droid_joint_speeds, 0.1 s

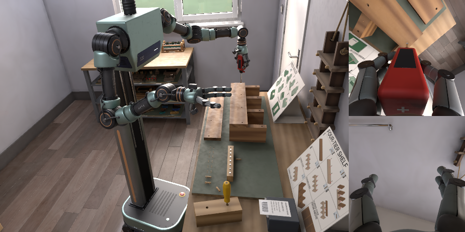R joints -5 14 128 0 -32 -82, 587 -271 1310, 100 2 1, -2 99 -10, 126, tips 0 -73 145, 12 71 147, -12 71 147. L joints 18 57 59 52 -89 -59, 428 669 1076, 1 3 -100, -83 55 0, 35, tips 0 25 144, 12 -28 146, -12 -27 146. Torso joints 932. Base. Camera 863 -1140 1784, -42 75 -51, 89 44 -10

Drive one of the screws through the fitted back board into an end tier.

[0.00, 0.00, 0.00, 0.00, 0.00, 0.00, 0.00, 0.000, 0.000, 0.000, 0.000, 0.000, 0.000, 0.000, 0.000, 0.000, 0.02, -0.01, -0.03, -0.02, 0.01, -0.02, 0.84, 0.000, 0.000, 0.000, 0.000, 0.000, 0.000, 0.000, 0.000, 0.000, 0.000, 0.000, 0.000, 0.00]
